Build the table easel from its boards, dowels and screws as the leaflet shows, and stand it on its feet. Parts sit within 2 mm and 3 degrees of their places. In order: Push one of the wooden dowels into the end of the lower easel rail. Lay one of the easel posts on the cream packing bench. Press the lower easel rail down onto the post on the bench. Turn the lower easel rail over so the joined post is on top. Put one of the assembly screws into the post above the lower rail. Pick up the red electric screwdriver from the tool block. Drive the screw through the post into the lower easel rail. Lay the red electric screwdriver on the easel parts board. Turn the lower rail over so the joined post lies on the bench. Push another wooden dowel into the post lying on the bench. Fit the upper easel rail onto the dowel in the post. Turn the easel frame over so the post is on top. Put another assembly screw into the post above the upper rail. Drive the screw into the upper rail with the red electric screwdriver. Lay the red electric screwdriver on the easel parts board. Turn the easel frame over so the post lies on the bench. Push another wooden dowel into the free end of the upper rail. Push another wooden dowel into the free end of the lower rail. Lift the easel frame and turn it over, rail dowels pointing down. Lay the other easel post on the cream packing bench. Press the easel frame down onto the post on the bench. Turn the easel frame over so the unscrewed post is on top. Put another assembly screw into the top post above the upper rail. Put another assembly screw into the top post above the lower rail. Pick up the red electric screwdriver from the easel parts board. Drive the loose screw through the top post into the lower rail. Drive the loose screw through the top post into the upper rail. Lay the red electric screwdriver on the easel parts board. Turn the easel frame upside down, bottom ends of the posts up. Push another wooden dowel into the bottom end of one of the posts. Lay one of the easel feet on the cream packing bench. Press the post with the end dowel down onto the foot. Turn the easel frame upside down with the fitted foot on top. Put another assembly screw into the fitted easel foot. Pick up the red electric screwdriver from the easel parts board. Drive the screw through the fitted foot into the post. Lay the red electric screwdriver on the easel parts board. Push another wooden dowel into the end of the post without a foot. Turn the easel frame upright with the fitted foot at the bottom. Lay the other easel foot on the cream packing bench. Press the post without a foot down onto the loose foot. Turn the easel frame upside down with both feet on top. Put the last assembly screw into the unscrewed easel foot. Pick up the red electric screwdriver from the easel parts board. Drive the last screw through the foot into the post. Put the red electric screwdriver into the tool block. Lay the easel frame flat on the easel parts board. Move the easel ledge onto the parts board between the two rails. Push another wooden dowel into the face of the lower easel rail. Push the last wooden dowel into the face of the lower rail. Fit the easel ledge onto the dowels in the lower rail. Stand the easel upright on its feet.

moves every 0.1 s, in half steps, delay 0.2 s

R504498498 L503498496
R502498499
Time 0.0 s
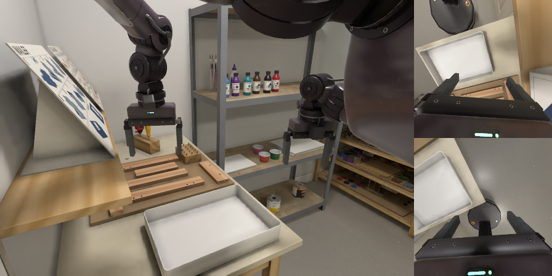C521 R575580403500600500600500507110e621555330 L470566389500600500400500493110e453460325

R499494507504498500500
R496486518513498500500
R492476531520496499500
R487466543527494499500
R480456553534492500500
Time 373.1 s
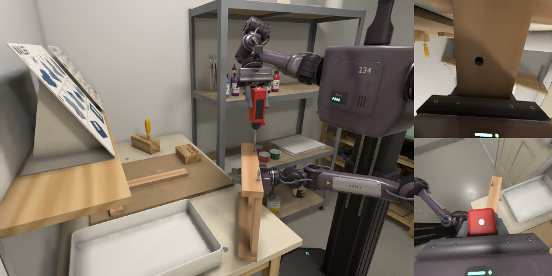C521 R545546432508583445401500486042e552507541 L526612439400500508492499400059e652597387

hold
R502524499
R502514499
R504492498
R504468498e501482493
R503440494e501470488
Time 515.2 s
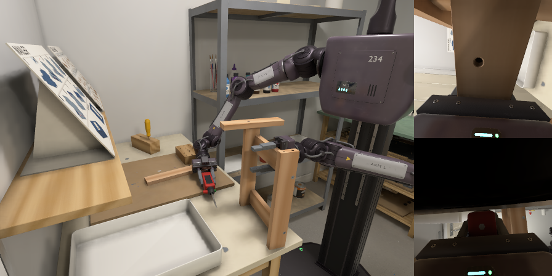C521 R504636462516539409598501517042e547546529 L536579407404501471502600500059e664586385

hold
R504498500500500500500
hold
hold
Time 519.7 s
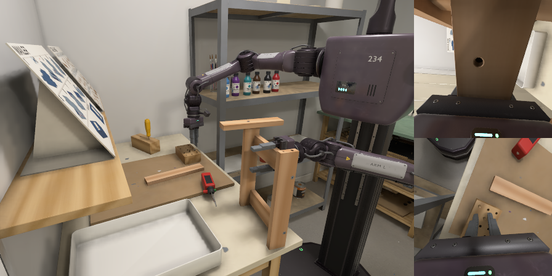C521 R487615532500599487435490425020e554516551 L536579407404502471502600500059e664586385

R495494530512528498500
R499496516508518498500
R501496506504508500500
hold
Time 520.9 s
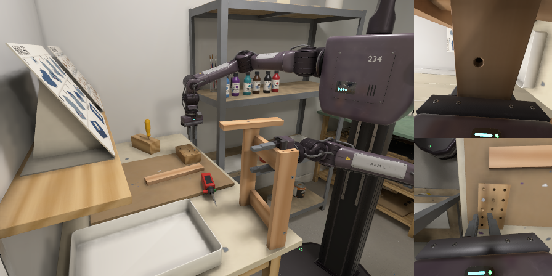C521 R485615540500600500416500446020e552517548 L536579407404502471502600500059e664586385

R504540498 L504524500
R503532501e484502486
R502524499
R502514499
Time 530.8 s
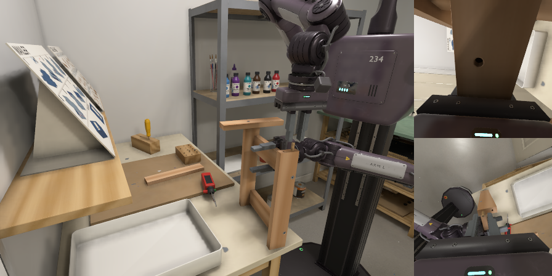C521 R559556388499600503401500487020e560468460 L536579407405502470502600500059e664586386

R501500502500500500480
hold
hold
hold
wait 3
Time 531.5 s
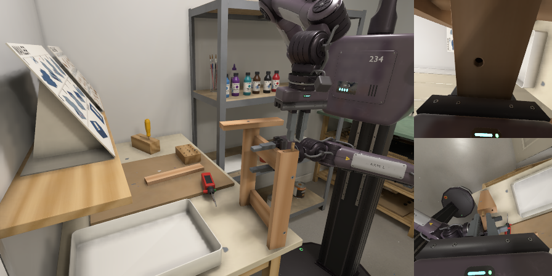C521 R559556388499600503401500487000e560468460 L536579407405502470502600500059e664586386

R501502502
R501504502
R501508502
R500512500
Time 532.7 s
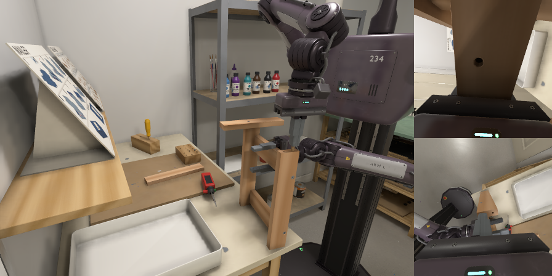C521 R559560388499600503401499487000e558470459 L536579407405502470502600500059e664586386

R499542503
R499542503
hold
hold
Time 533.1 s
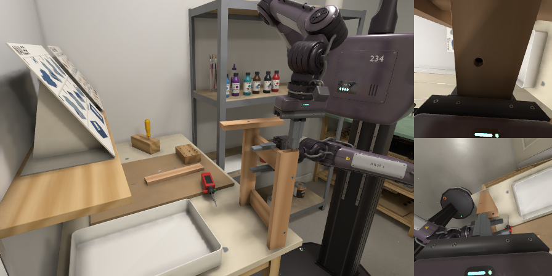C521 R559561388499600502401499487000e558471459 L536579407405502470502600500059e664586385

R499532503e497506495
R499522503
R497502504
R495482507501498502500
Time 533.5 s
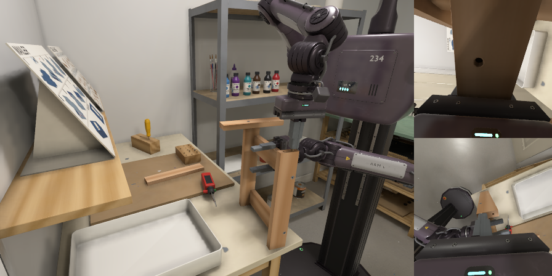C521 R559561387499600503401499487000e559470458 L536579407405502470502600500059e664585386

R481464519500494504500
R463460533499488507500
R441474547500482509500
R424488558501476511500e494478548
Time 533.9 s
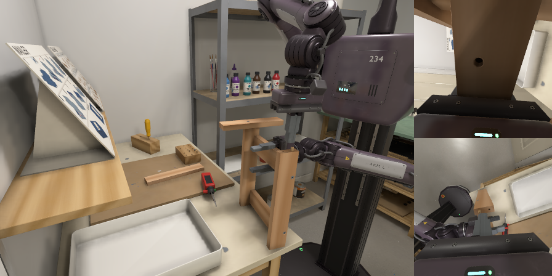C521 R554556391496600503402497482000e559466463 L536579407405502470502600500059e664586386

R414496563500472513500
R412498564500472513500e480494556
R413498566501474515500e473504557
R413500566501472515500e470512559
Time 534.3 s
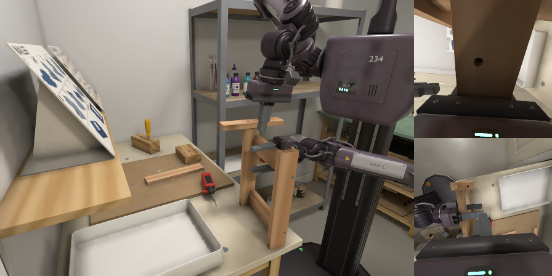C521 R535554404487599501408488463000e556463475 L536579407405502470502600500059e664586386

R413500566503472514500e469518561
R412500564503472514500e469524561
R412500564503474514500e473524561
R414502563504474516500e475528560
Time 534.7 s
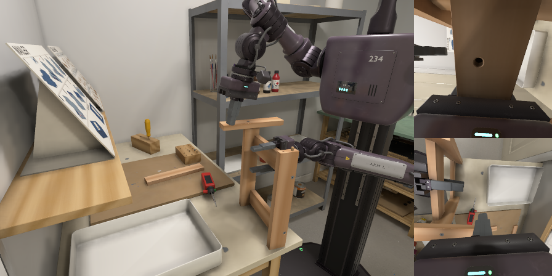C521 R515554418476597498420479444000e549466489 L536579407405502470502600500059e664586386

R416510560504472516500e474538559
R421522560506474515500e474544554
R425534555507474517500e474550550
R428544552508474519500e476556544
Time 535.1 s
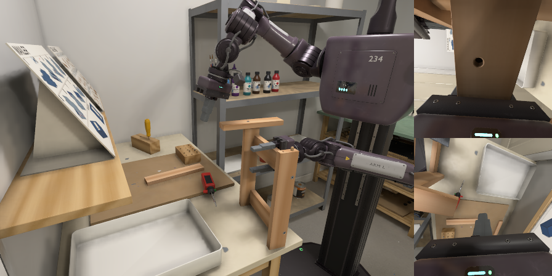C521 R496556432466594495435473429000e543474503 L536579407405502470502600500059e664586386

R433556549509476518500e475566543
R436564545508476516500e477574542
R436570545508474516500e482578543
R437572547509474518500e489574540
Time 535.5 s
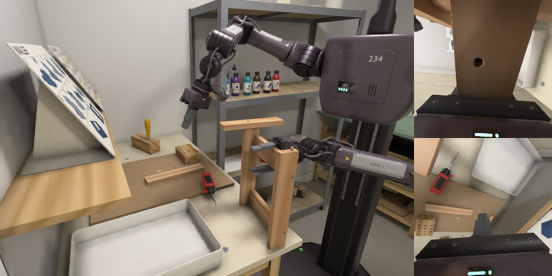C521 R480569442456589493454471416000e538488513 L536579407405502470502600500059e664585386

R438572546510476519500e495564534
R439570543510476519500e499554528
R439570543511476517500e500548521
R437572544511478517500e498548513
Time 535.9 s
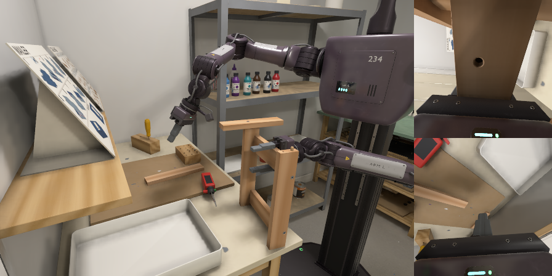C521 R465585453446584491475473407000e536502521 L536579407405502470502600500059e664586385

R437570544512478519500e497546506
R437570544515478519500e496542497
R438570541515478519500e495546491
R437570540512478519500e493544483
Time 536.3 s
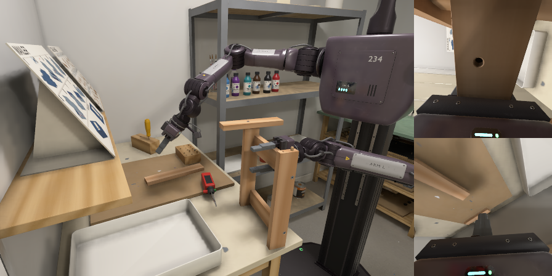C521 R451601463437577490493482402000e536512523 L536579407405502470502600500059e664586385

R438570541514478518500e493552474
R439568539514478518500e492558463
R446564535511480517500
R453552527510482515500
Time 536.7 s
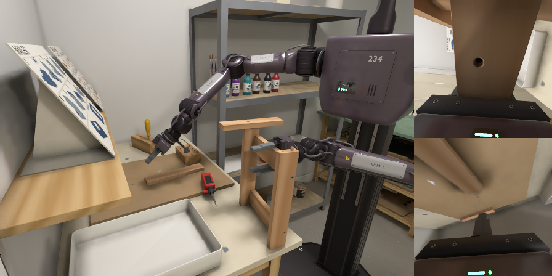C521 R436617474430570488511493401000e535523518 L536579407405502470502600500059e664586385

R468534517506486511500
R485520506503492505500e505538479
R496508500502496504500
hold
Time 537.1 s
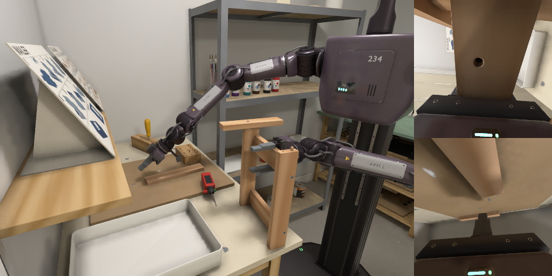C521 R428626479426565484521500402000e535532512 L536579407405502470502600500059e664586385

hold
hold
hold
hold
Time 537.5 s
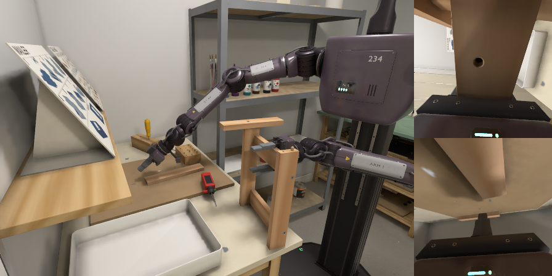C521 R428626479425564484521501402000e535533512 L536579407405502470502600500059e664586385

R503498496
R504496495
hold
hold
hold
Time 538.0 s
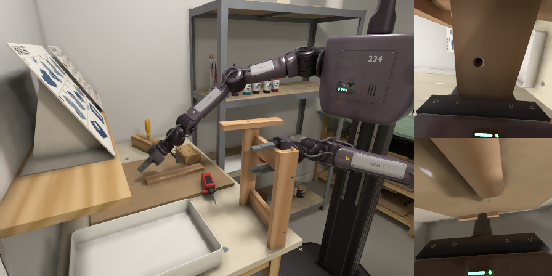C521 R428626478425564484521500402000e535533512 L536579407405502470502600500059e664586385

L507524501
B500499500
L510524502 B501498501
L512524501 B501497502
L512524501 B501496502
L513524500497500499500 B502495503
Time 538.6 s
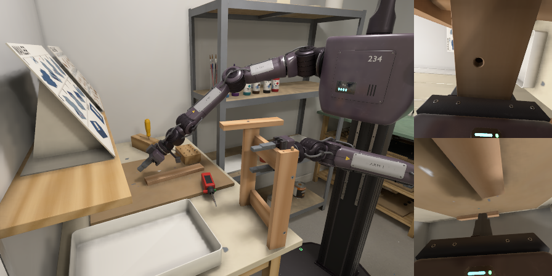C521 R428626478425564484521500402000e534533512 L536579407405502470502600500059e664586386

L516524501 B503494503
L515524499497500499500 B503493504
L517524498497502499500 B502493504
L520524499 B503492505
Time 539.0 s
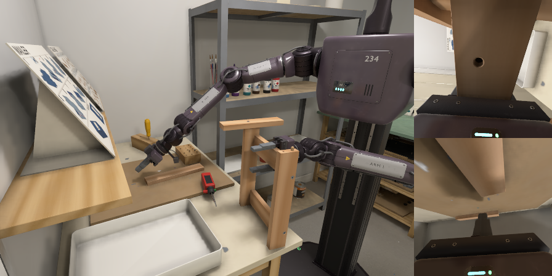C521 R425626477425564483522500403000e532533512 L536579407405502470502600500059e664585386

L521524498e511496487 B503491505
L521524498496502497500 B504490506
L520524496496502497500 B504489506
L523524497 B505489506
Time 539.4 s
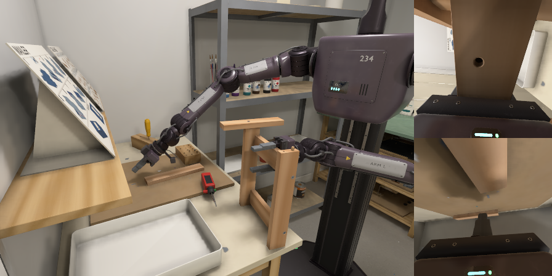C521 R421626476426564482524500403000e527533513 L536579407405502470502600500059e664585385

L525524496497502499500 B505488507
L527524495496502500500 B505487507
L527524495 B505487507
L527524495497502499500 B505487508
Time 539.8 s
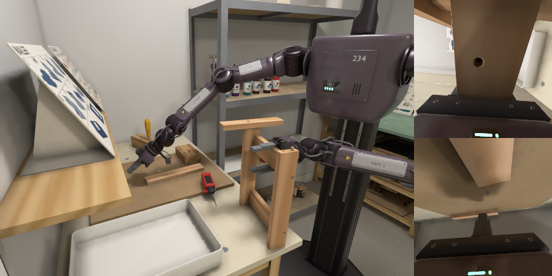C521 R416626474426564480526500403000e521533513 L536579407405502470502600500059e665584386

L527524495497502499500 B505486508
L528524492496502497500 B505485508
L529524494496502497500 B506485508
L529524494497502499500 B506485509
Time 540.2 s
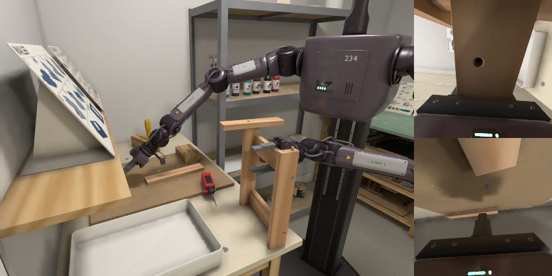C521 R410626472427564479528500404000e515533513 L536579407405502470502600500059e666582387

L530524493497502499500 B506485509
L530524493497502499500 B506484509
L530524493496502497500 B506484509
L530524493496502497500 B506484509
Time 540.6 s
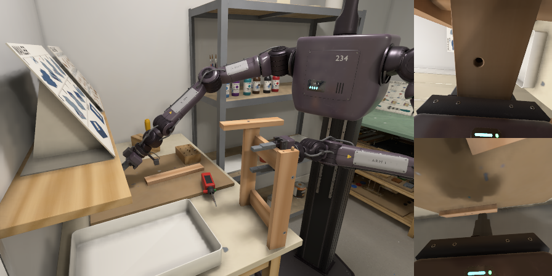C521 R404626469427564477531500405000e507533513 L536579407405502470502600500059e667580388

L530524493497502499500 B506484509
L530524493497502499500 B506484509
L530524493 B506485509
L530524493497502499500e519488488 B506485508
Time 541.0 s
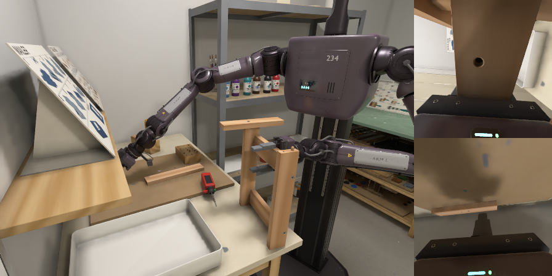C521 R397626466428564475533500406000e499533513 L536579407405502470502600500059e668577390

L529524491e519486485 B506485508
L529524491496502497500 B506485508
L529524491 B506485508
L529524491497502499500 B505486508
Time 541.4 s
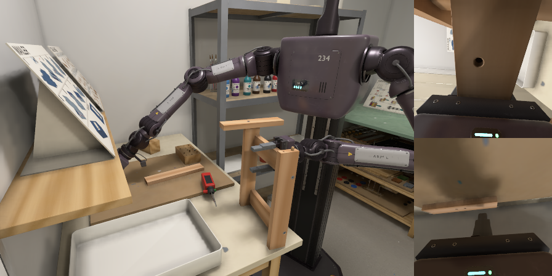C521 R391626463429564473536500407000e492533513 L536579407405502470502600500059e668574390

L528524492 B505487508
L528524492497502499500 B505487508
L528524492 B505487507
L525524491496502497500 B505488507
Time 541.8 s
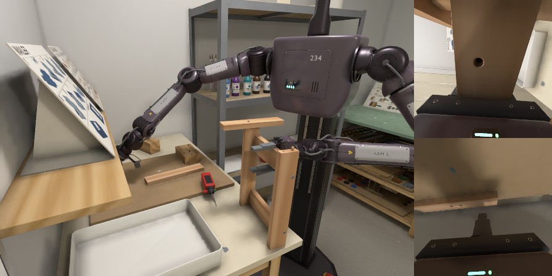C521 R386626460429564471538500408000e485533512 L536579407405501470502600500059e669571392

L523524492 B504489506
L523524492 B504490506
L526524493496500500500 B504490505
L523524492 B503491505
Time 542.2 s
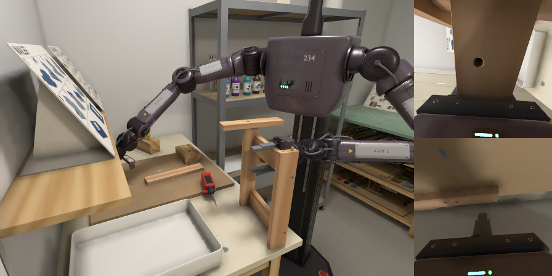C521 R381626458430565470540500408000e480533512 L536579407405502470502600500059e669568394

L519524492496500497500 B503492505
L520524494 B503493504
L520524494496500497500 B502494503
L517524493 B502494503
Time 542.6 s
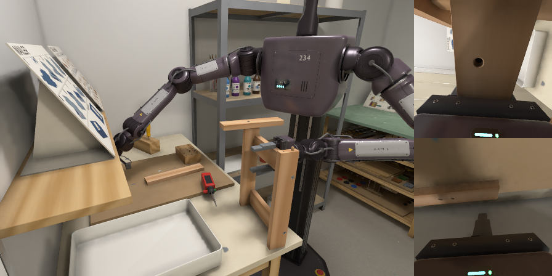C521 R378626456430564469541500409000e475533511 L536579406405502469502600500059e669565395

R504496500 L518524495497500499500 B502495503
B501496502
L513524495496500497500 B501498501
hold
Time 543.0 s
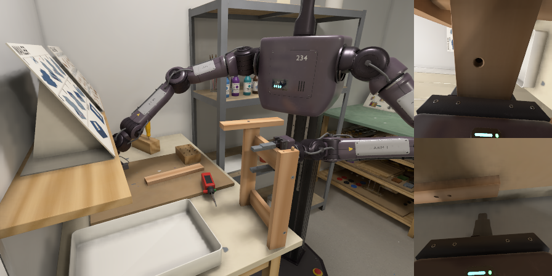C521 R376626455430564468542500409000e473533511 L536579406405502469502600500059e669564396

hold
hold
R504504498 L504496498500500500500
R504514498
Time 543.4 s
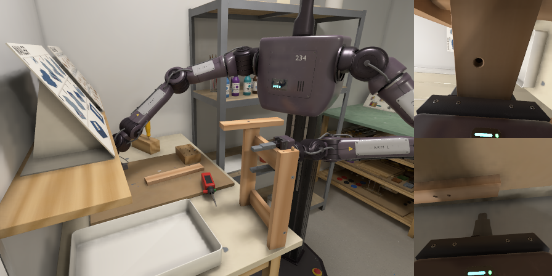C521 R376626455430564468542500409000e473533511 L536579407405502469502600500059e669564396

R503526496500498500500
R503534501
R506538503
R508532507
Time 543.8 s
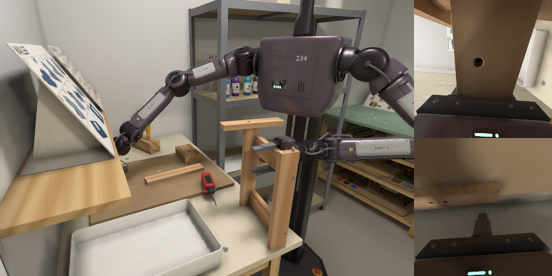C521 R376632454431565468543500410000e475539507 L536579406405501469501600500059e669564396

R517518516
R525504523
R528500528
R529500530500500500500
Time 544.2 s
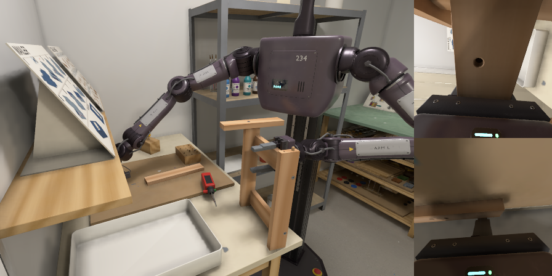C521 R378637456431564467543500410000e475541508 L536579406405501470501600500059e669564396

R530502532
R529500530
R531502529
R532504531
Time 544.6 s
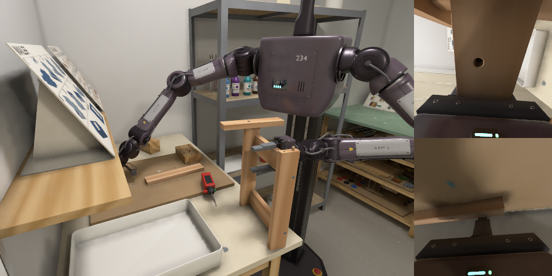C521 R383637462430564467543500410000e474537517 L536579406405501469501600500059e669564396

R529502530
R527502529
R526502527
R527502526
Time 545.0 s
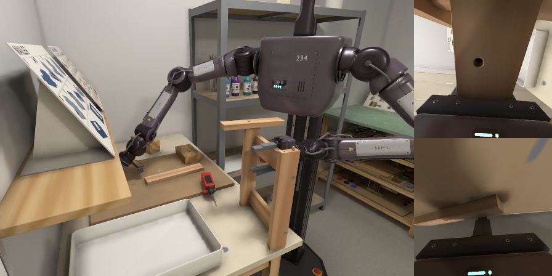C521 R389637469430564467543500410000e474533524 L537579406405501470501600500059e669564396

R530502527
R530502527
R528502528
R527502526
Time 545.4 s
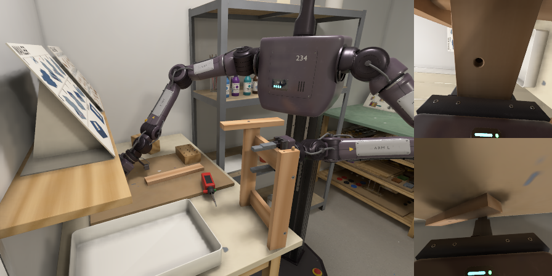C521 R395637475430564467543500409000e475531531 L536579406405501470501600500059e669564396

R525500523
R525494521
R519476515
R511458508
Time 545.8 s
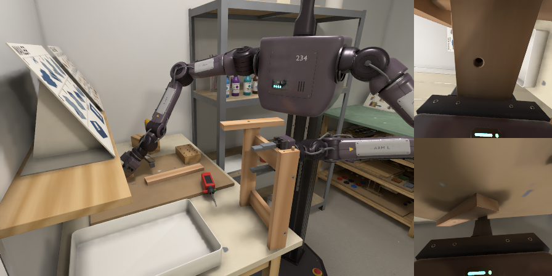C521 R400637480431564467543500410000e476529537 L536579406405501470502600500059e669564396

R503444501
R499442498
R499454498
R499470498
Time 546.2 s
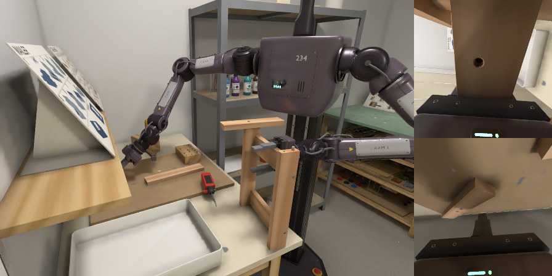C521 R401626480431564467543500410000e479523544 L536579406405501470501600500059e669564396

R499484498
hold
hold
hold
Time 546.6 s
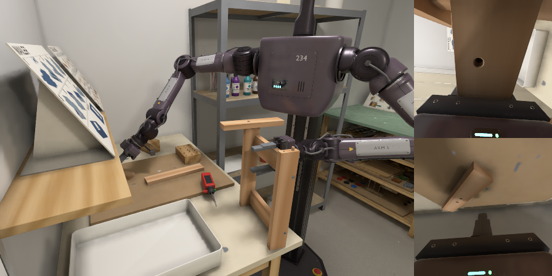C521 R400622480431564467543500410000e480522546 L536579406405501470501600500059e669564396

hold
R504496503
hold
R504498503
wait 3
R503496501496504497500 L503494501
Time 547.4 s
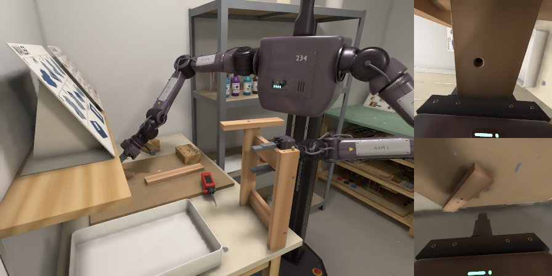C521 R400622481431564467543500410000e480522547 L536579406405501470501600500059e669564396

R503496501493510495540 L500488500502502499500
R504494503484518490540 L495482496502512499500
R505494504476528485540 L487480489500522500500
R505494504473536483540 L485480481492530497500
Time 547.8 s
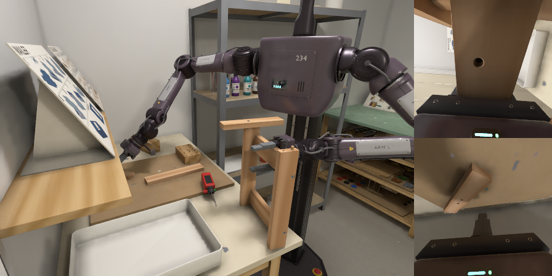C521 R400622481431565468535492407000e480522547 L535578406404501473501600500059e670561394

R505494502469540480540 L488476477482530496500
R506494503468542478532 L500468475467518497500
R505492506468544478500 L512460480453506497500
R506492508466544479500 L522458486449498497500
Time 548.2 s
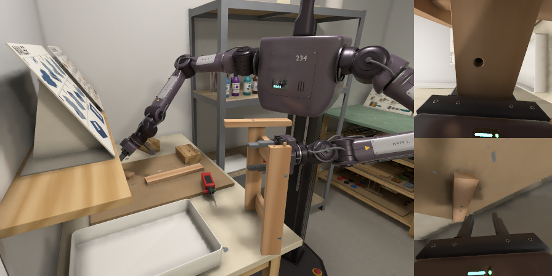C521 R401621481433569473504468405057e480521547 L533573401400500493502599484059e672551387

R506494508467544481500 L528464492449496497500
R505494506468546483500 L531480495447496498500
R505494504470546482500 L532492497447496498500
R506494503470546482500 L536508499446494497500
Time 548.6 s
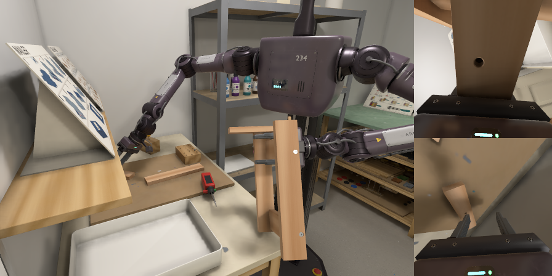C521 R401620483436573478467448421060e480521548 L538567399400499491504583445059e676543386

R505492504469548485500 L538518503446494497500
R505492506469548485500 L539532505445496495500
R505494506471548484500 L538544503445496495500
R505494506472550485500 L538554503445496495500
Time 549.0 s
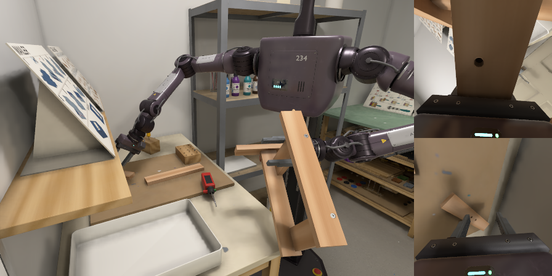C521 R402619484439578483436440452060e480521547 L546571399401497487509553415059e679541387

R506494503473550487500 L536558504444496493500
R506494503473550487500 L536562504442496492500e496514505
R505494506474550489500 L536564504443496491500e493516504
R505492506474550489500 L538556503443496491500
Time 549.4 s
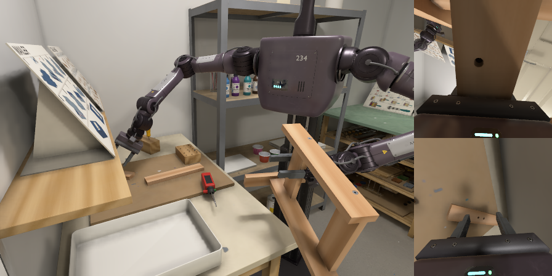C521 R403619485443581489419442493060e479522546 L553585400401495486514512402059e680544389

R505494506474552489500 L538546503443496489500
R505492506473552492500e493498486 L537532506443496489500
R505492506476552492500 L537518506443496489500
R505492504476552492500 L538506503443496489500
